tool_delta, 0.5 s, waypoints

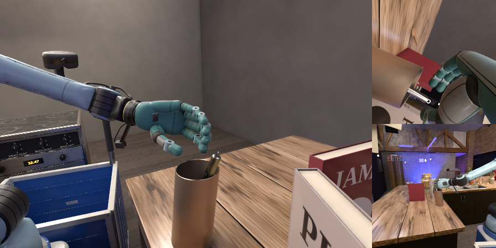R -1 173 425, 49 23 -84, 85 7 51, 45, tips 18 24 148, 25 87 149, 4 88 149, -15 88 145, -33 91 130. Camera 399, -1 27 96, 100 5 0

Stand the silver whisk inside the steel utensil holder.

R458497401500500500501t500500500i500501500m500501500r500501500l500501500
